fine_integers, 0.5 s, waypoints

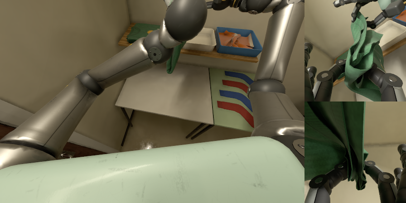R 728 -270 1508, 71 71 -6, 3 5 100, 1, tips 0 -11 146, 23 78 145, 0 7 148, -23 78 145. L 571 -172 1506, 92 -31 -23, -39 -66 -64, 1, tips 0 13 145, 23 -78 145, 0 -7 148, -23 -78 145. Base. Head -6 59. Camera 121 -10 1653, 51 -6 -86, -11 -99 0
72823,-26975,150799,7395,18224,17033,86,0,-1119,14557,2303,7789,14548,0,737,14784,-2303,7802,14520,57069,-17238,150624,-19874,11428,-17742,134,0,1252,14538,2303,-7787,14524,0,-652,14780,-2303,-7754,14512,0,0,0,-1098,10256

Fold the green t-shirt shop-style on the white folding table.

72915,-26912,150805,7397,18227,17039,0,0,2312,12300,2303,7781,14554,0,-4125,10656,-2303,7831,14487,57151,-17184,150612,-19897,11423,-17749,0,0,-2214,12313,2303,-7782,14532,0,4166,10677,-2303,-7833,14523,11572,-5462,629,-1098,10255
